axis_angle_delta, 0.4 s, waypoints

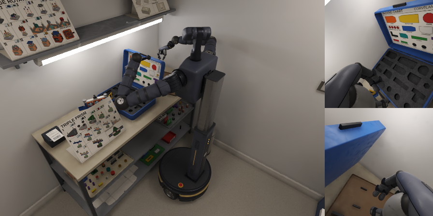R 572 -298 309, 2 17 -99, 98 18 5, 19, tips 14 30 125, 24 64 126, 6 64 125, -10 40 66, -21 39 59. L 437 202 389, -1 0 -100, -94 34 1, 21, tips 15 -29 125, 24 -65 125, 7 -65 125, -10 -41 66, -21 -39 60. Base. Camera -553 1118 1192, 47 -61 -64, -78 -63 2

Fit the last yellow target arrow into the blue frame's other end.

right position: -5.2 -9.0 -12.6; rotation: -0.80 -0.38 -0.47 10.9; gripper: 1.9; thumb: 0.0 0.0 0.0; index: 0.0 0.0 0.0; middle: 0.0 0.0 0.0; ring: 0.0 0.0 0.0; little: 0.0 0.0 0.0
left position: 0.0 0.0 0.0; gripper: 2.2; thumb: 0.0 0.0 0.0; index: 0.0 0.0 0.0; middle: 0.0 0.0 0.0; little: -0.1 0.0 -0.1
base: 0.0 0.0 0.0
